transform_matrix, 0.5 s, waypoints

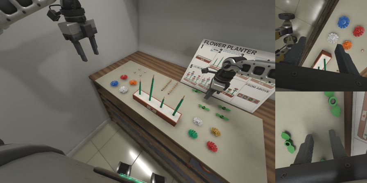R 572 -294 44, 0 0 -100, 93 -36 0, 32. L 439 320 281, 0 0 -100, 98 -17 0, 58. Base. Camera 116 20 468, 65 17 -74, 26 -97 0
right matrix: 0.362 0.932 -0.003 0.572 0.932 -0.362 0.001 -0.294 0.000 -0.003 -1.000 0.044; gripper: 0.032
left matrix: 0.173 0.985 0.001 0.439 0.985 -0.173 -0.004 0.320 -0.004 0.002 -1.000 0.281; gripper: 0.058
base: 0.000 0.000 0.000

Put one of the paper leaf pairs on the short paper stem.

right matrix: 0.183 0.983 0.004 0.623 0.983 -0.183 -0.003 -0.256 -0.002 0.004 -1.000 0.045
left matrix: 0.175 0.984 0.001 0.440 0.984 -0.175 -0.006 0.320 -0.006 0.002 -1.000 0.281
